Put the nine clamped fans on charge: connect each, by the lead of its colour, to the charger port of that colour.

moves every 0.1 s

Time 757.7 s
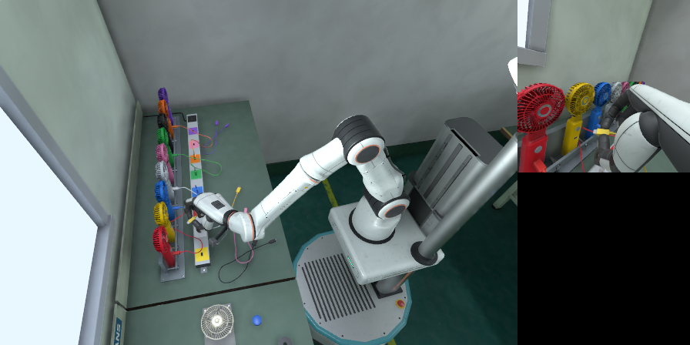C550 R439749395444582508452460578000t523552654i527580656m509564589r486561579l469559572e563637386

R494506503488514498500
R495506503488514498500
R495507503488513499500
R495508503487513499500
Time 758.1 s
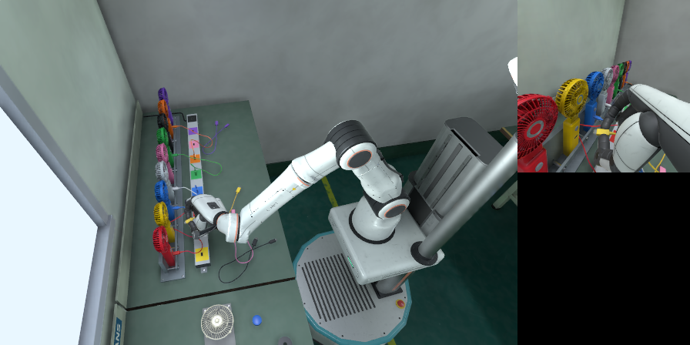C550 R436753396447585504469477592000t523552654i527580656m509564589r486561579l469559572e559640385

R493512503487513498500
R491517502487512498500
R489524503492509497500
R487529503497504497500
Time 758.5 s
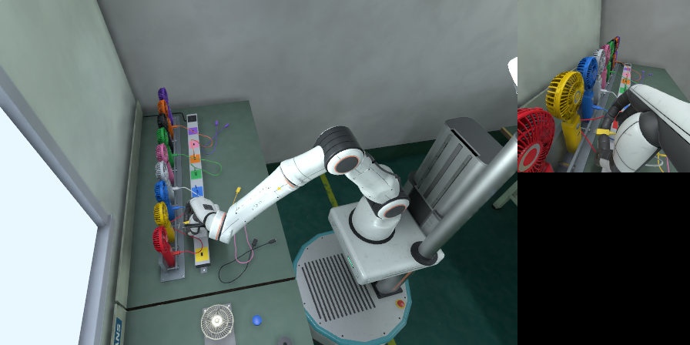C550 R432761397450587498486494599000t523552654i527580656m509564589r486561579l469559572e552646385

R489528502500501498500
R492521502501500499500
R496511501
R500503501500500500500t503513494
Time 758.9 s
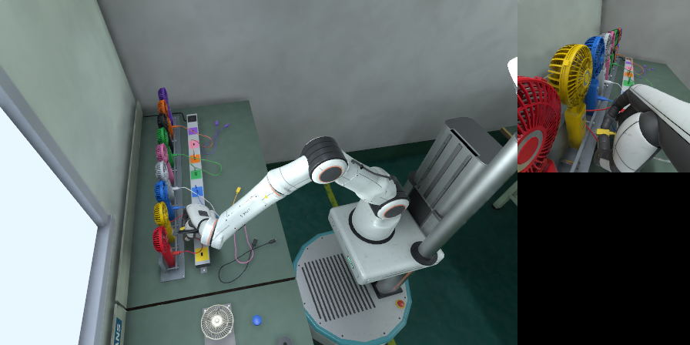C550 R428771397453588499487495599000t523552654i527580656m509564589r486561579l469559572e544653384

R501499500t503512495i501488494
Rt503508497i500493497
Rt503506497i500494497
Rt502507497
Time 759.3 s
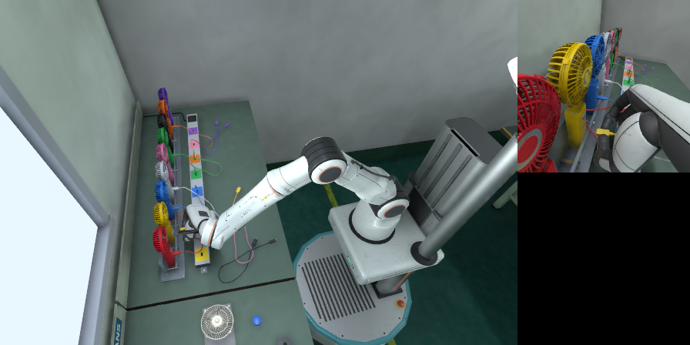C550 R428771397452588499487495599000t524552655i526580656m509564589r486561579l469559572e544653384

hold
hold
R498498500499502502500t502508496i501492496
R494497499498505503500t502510496i501491496
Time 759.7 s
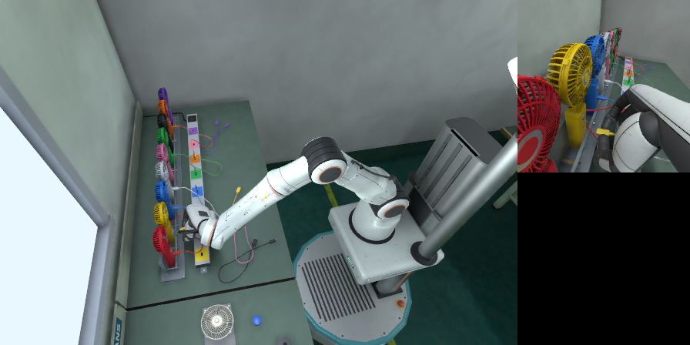C550 R427771397451587499488495599000t523552654i526580656m509564589r486561579l469559572e544653384

R492497499498505504500
R493498499498505504500t502512495i502490495
R494498499t503514494i503487494
R495498499t502510495i502490495
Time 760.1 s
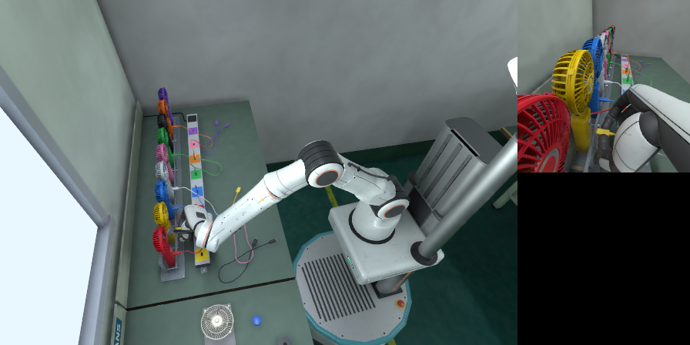C550 R424770396447585500496497600000t523552654i526580656m509564589r486561579l469559572e542655383

hold
hold
hold
R500499501
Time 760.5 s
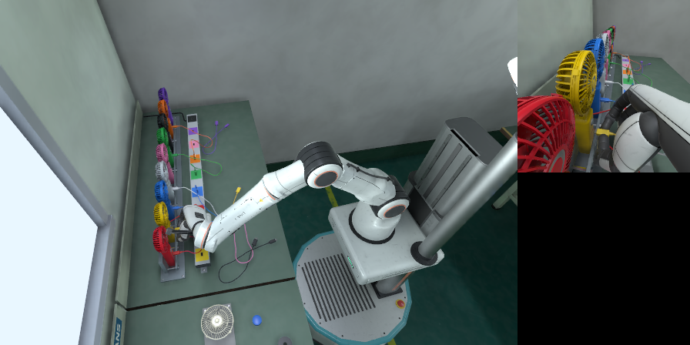C550 R423770396447585500495497600000t523552654i526580656m509564589r486561579l469559572e542656383

R499500501
hold
R499499500
hold
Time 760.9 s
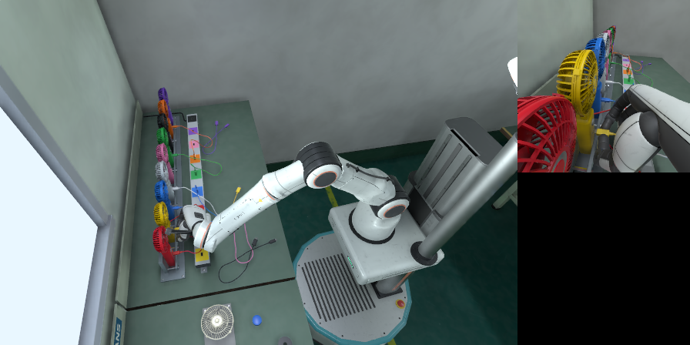C550 R422770396447585500495497600000t523552654i526580656m509564589r486561579l469559572e541656383

R500499500
R500499500
R499500500
R499499500
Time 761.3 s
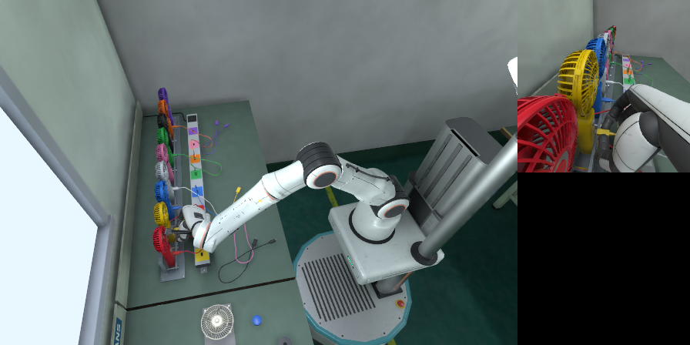C550 R422771396447585500495497600000t523552654i526580656m509564589r486561579l469559572e541656383

Rt503513495i502488494
Rt503515494i502486493
R499500500t503517492i503484491
Rt504519490i504482490
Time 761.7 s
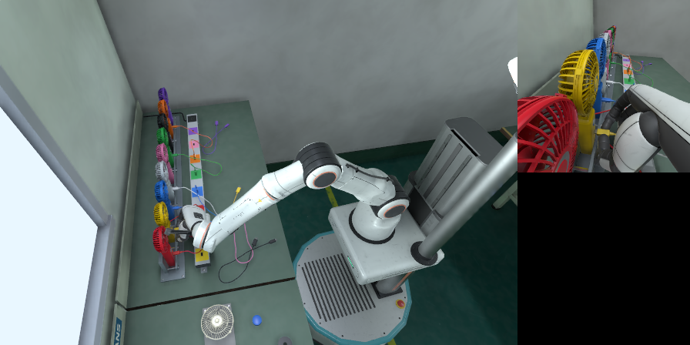C550 R422771396447585500495497600000t523552654i526580656m509564589r486561579l469559572e541656383

Rt505521489i504481488
Rt505522489i504480488
hold
hold
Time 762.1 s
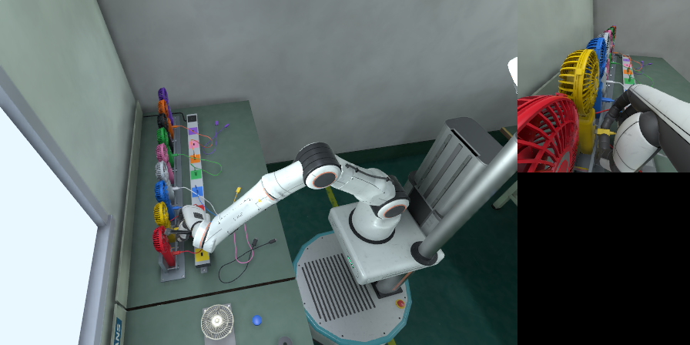C550 R422771396447585500495497600000t523553654i527580656m509564589r486561579l469559572e541657383

hold
R501499500
R502499500
R502498500t505519490i503481489
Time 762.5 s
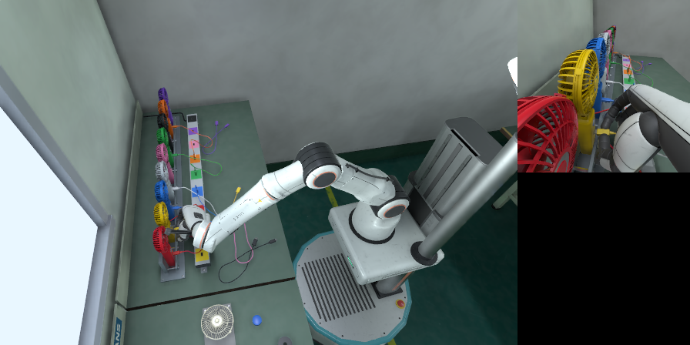C550 R422771396447585500496497600000t522553654i527580656m509564589r486561579l469559572e541656383

Rt504515493i502485492m500501499l500501500
Rt504511495i502489495m500501498r499501498l500501499
R500499500t503510496i502490496m500501499r499501499
R499498500i500490495l501500500
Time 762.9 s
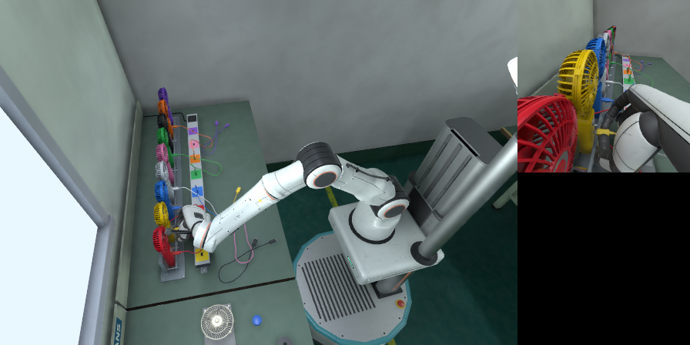C550 R422770396447585500495497600000t523553654i527580657m509565587r485562578l468560571e541656383

Rt503511495i501489494m500499501r500500501l501499501
Rt503514494i502487493
Rt504516492i503485491m500499501r500499501
R499499500t504518491i503483490m500500501
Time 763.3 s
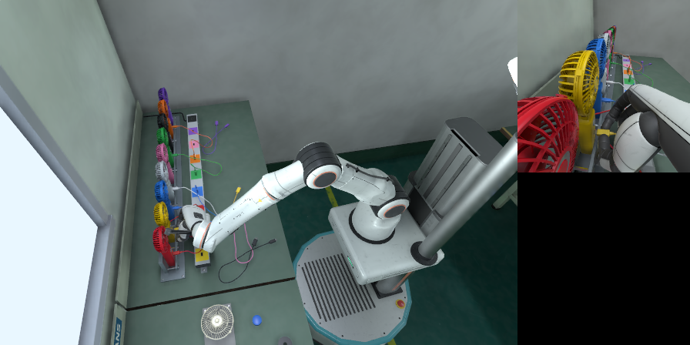C550 R422770396447585500495497600000t522552654i526580657m509564588r485562579l468559572e541656383

Rt505520490i504481489
R499499500t505522489i504479488
hold
hold
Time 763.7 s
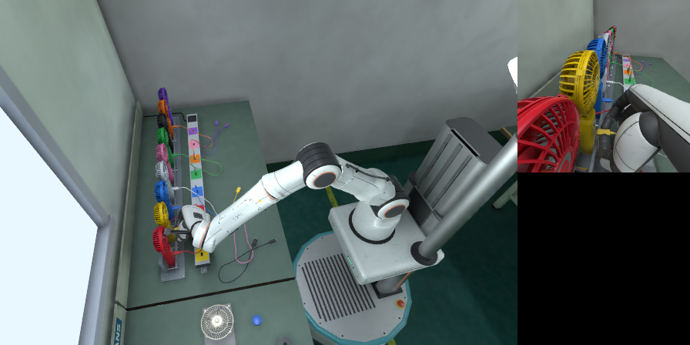C550 R422770396447585500495497600000t522553654i527580656m509564589r485561579l468559572e541656383

hold
hold
R500499500500501500500
R501499500500502500500t506522488i503478487
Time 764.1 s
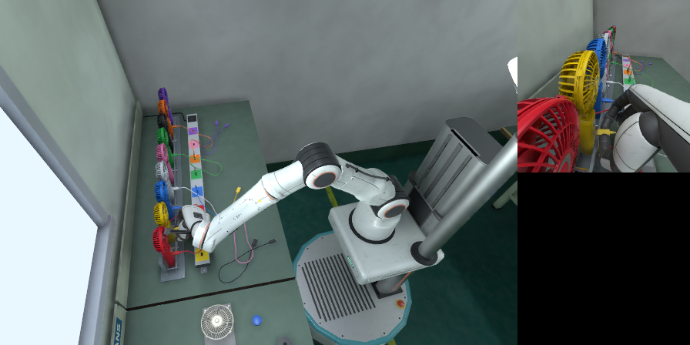C550 R422770396447585500496497600000t522553654i528580656m509564589r485561579l468559572e541657382

R501499499500503500500
R501500500500503500500
R501500500499503500500
R500499501498503500500t505521489i504480488
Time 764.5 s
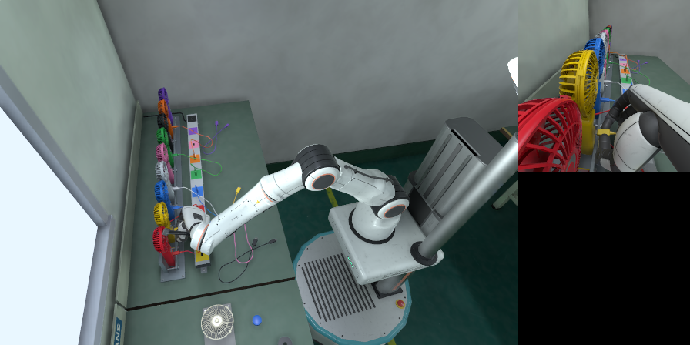C550 R422770396447585502500498600000t522553654i526579656m509564589r485561579l468559572e540657382

R500499501t505517492i503483491m500501499r500501499l500501499
R499500501500501500500t504513494i502487493m500501498r500502498
R499500500500502500500t505514494i503486493m500500499r500501499
R499499500t505516492i503484491l501500500
